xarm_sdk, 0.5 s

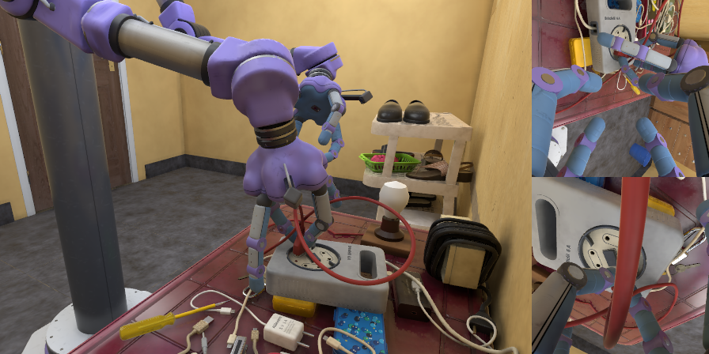R 690 -121 633, 15 25 -95, -94 34 -6, 6, tips 0 -13 177, 115 0 177, 0 12 178, -116 0 177. L 652 42 756, 12 -75 -65, 75 -36 55, 65, tips 0 42 179, 43 0 179, 0 -42 179, -43 0 178. Camera 831 -609 893, -37 88 -29, 92 39 1
right.set_servo_cartesian([689.5, -121.4, 633.3, -176.4, 16.9, -108.6])
right.set_gripper_position(25)
right.move_thumb(0.0, -12.9, 177.4)
right.move_index(115.1, 0.0, 177.4)
right.move_middle(-0.4, 12.5, 178.1)
right.move_ring(-115.5, 0.0, 177.3)
left.set_servo_cartesian([652.0, 41.9, 756.1, 139.9, 31.4, 41.0])
left.set_gripper_position(284)
left.move_thumb(0.0, 42.4, 179.0)
left.move_index(42.7, 0.1, 178.9)
left.move_middle(-0.2, -42.5, 179.0)
left.move_ring(-42.8, -0.1, 178.5)

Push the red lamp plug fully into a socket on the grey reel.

right.set_servo_cartesian([685.8, -121.7, 622.5, -176.2, 16.9, -108.6])
right.set_gripper_position(0)
right.move_thumb(0.0, 23.4, 147.1)
right.move_index(115.7, 0.0, 177.1)
right.move_middle(-0.3, -38.5, 126.2)
right.move_ring(-115.4, 0.0, 177.4)
left.set_servo_cartesian([652.0, 41.8, 756.2, 139.8, 31.4, 41.0])
left.set_gripper_position(283)
left.move_thumb(0.0, 42.5, 179.0)
left.move_index(42.9, 0.1, 178.8)
left.move_middle(-0.2, -42.6, 178.9)
left.move_ring(-42.9, -0.1, 178.4)
